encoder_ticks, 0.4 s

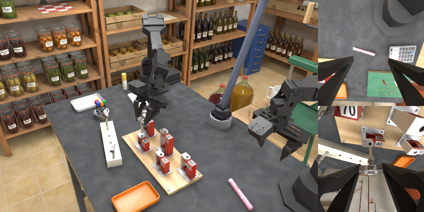R joints 60 19 85 -27 58 61, 385 -66 145, 50 9 -86, -18 98 0, 39. L joints 37 -33 122 0 90 33, 210 356 211, 0 0 -100, 6 100 0, 66. Camera 807 614 733, -50 -67 -55, -81 59 1
2731,2265,3014,1736,2711,2739,39,2467,1678,3438,2052,3077,2427,66

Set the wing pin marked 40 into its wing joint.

2731,2265,3045,1719,2677,2769,29,2467,1678,3438,2052,3077,2427,66
